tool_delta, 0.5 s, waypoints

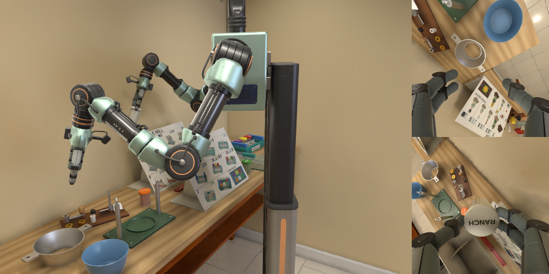R -335 252 1507, -30 90 -31, -32 22 92, 46, tips 0 -31 145, 12 32 146, -12 33 146. L -397 334 895, -31 95 4, 28 13 -95, 71, tips 0 44 145, 12 -44 147, -12 -44 147. Base. Camera 1520, -1 26 97, 100 3 0

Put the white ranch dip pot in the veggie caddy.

R501498500500500500486t500530489i500475493m500475493 L499502501500500500501t500500500i500500500m500500500 B501467438
